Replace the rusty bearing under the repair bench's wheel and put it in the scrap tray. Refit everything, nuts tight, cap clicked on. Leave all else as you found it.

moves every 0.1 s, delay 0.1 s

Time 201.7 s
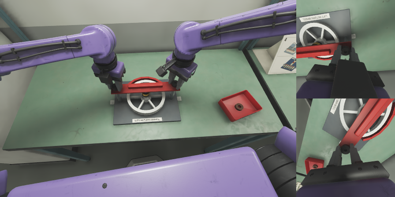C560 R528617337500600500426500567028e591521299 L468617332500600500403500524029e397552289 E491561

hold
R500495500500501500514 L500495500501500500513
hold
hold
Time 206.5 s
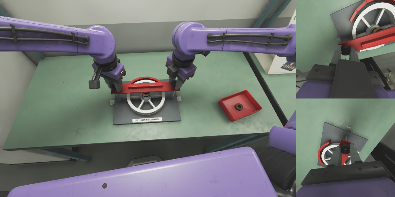C560 R528617337500600500540500408028e605546308 L468617333500600500579500438028e411525283 E491561

R500500500500579500500 L501500500500579500500
R500500500500579500500 L501500500500579500500
R500500500500579500500e491477494 L501500500500578500500e482530508
R500500500500579500500 L501500500499578500500
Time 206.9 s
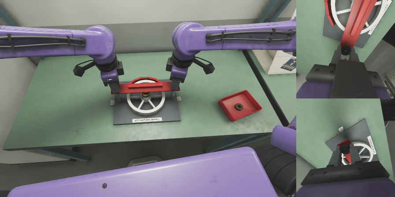C560 R528617337500600500453500412028e602539306 L468617333500600500500500400028e403535286 E491561

R500500500500578500500e489477493 L501500500499578500500e485531507
R500500500500578501500 L501500500499579500500
R500500500500578501500e485474491 L501500500499579500500
R500500500500579501500e483473490 L501500500499579500500
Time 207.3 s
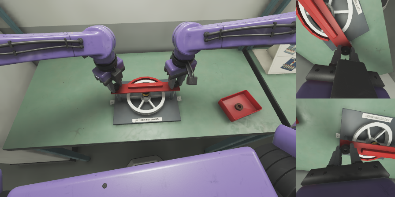C560 R528617337500600500402500482028e598530304 L468617333499600501422500437028e399545288 E491561

R500500500500579501500 L501500499499578500500
R500500500500566501514e482477490 L501500499499565500514e493524504
R500500500500542500500 L500500499500541500500
L500501500500519500500
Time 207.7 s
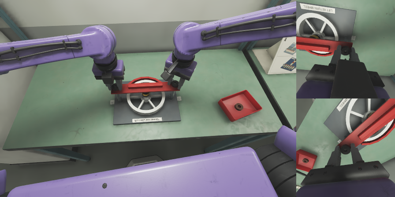C560 R528617337500600500420500560042e592523301 L468617333500600500401500515042e397553289 E491561

hold
R500500500500487500500 L501501500500488500500
R500500500500462500500e514515506 L501500500500463500500
R500500500500440500500 L500500499500441500500
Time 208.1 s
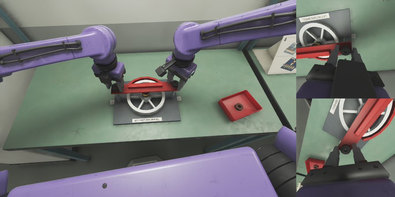C560 R528617337500600500422500562042e592523301 L468617333500600500402500517042e397552289 E491561

R501500500500428500500e522529511 L500499500500428500500e507475496
R501500500500423500500 L500499500500423500500
R500500500500422500500e519529509 L500499500500422499500e509474495
R500500500500422500500 L500500500500421499500
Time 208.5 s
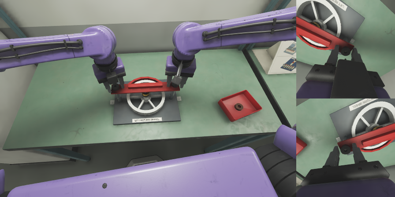C560 R528617337500600500400500498042e597530304 L468617333500600500413500451042e399545288 E491561

R500500500500422500500e514527507 L500500499500421500500e513473494
R500500500500422500500 L500500500500421500500
R500500500500421500500e511525506 L500499500500421500500
R500500500500421500500 L500499500500422500500
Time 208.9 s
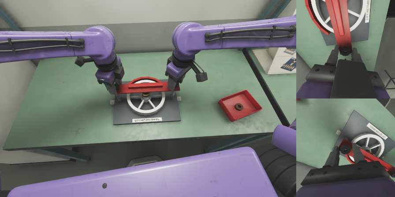C560 R528617337500600500448500414042e603541307 L468617333500600500495500400042e405534286 E491561

R500500500500421500500 L499499500500422500500e521472491
R500500500500422500500 L499500500500422500500
R500500500500422500500e506521504 L500500500500421500500
R500500500500422500500 L500500500500421500500
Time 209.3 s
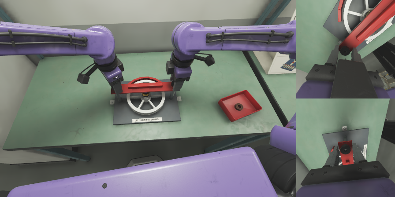C560 R528617337500600500535500406042e605548308 L468617333500600500575500434042e413524283 E491561

R500500500500422500500 L500499500500421500500e531474489
R500500500500421500500 L500499500500422500500
R500500500500421500500e504519503 L499500500500422500500
R500500500500421500500 L499500500500422500500
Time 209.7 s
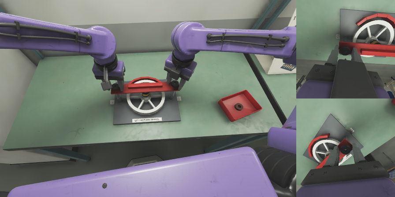C560 R527617337501600500595499469042e606554310 L468617333500600500598500518042e424516279 E491561

R500500500500422501500 L500500500500422500500e538483487
R501500500500422501500 L500499501501422500500
R500500500500422501500e504519501 L500499501501421500500
R500500500501421500500 L500500500501421500500
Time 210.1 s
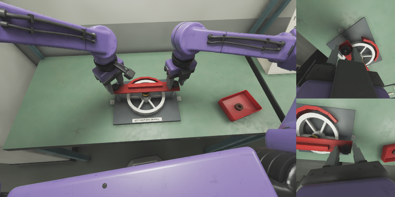C560 R528617337500600500584500555042e607559310 L468617333500600500547500588042e437510274 E491561

R500500500501421500500 L500500500500422500500e540494488
R500500500500435500500 L500500500500435500500
R500500500500459500500 L500500500500459500500
R500500500500481500500 L499500500
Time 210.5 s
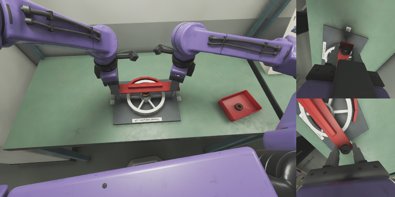C560 R528617337500600500523500597042e607563311 L468617333500600500473500596042e447509272 E491561

hold
hold
hold
R500500500500500500460 L500499500500500500460
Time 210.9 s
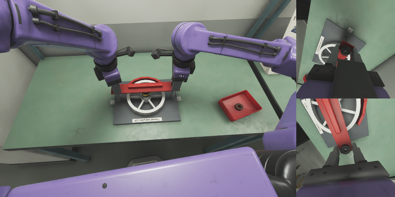C560 R528617337500600500506500600042e607564311 L468617333500600500458500591042e450508271 E491561

R500500500500500500460 L500499500500500500460
R500500500500500500460 L500500500500500500472
R500500500
R500500500500504500500 L500500500500505500500
